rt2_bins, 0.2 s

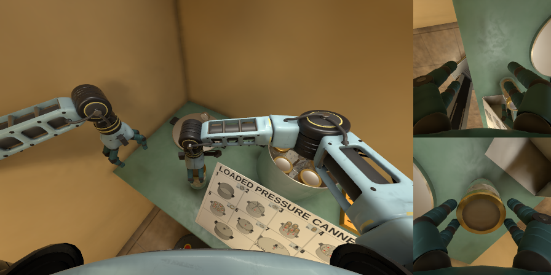R 385 42 131, 0 0 -100, -100 -5 0, 75, tips 19 -46 131, 19 46 131, -19 46 131, -19 -46 131. L 404 269 230, 0 0 -100, 76 -65 0, 76, tips 18 47 131, 19 -46 131, -19 -46 131, -19 46 131. Base. Head 0 53. Camera 128 2 683, 60 0 -80, 0 -100 0

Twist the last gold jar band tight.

0 128 127 129 128 128 139 83 128 128 128 128 128 128 128 128 128 128 128 128 128 128 128 128 128 128 80 128 128 128 128 128 128 128 128 128 128 128 128 128 128 128 128 128
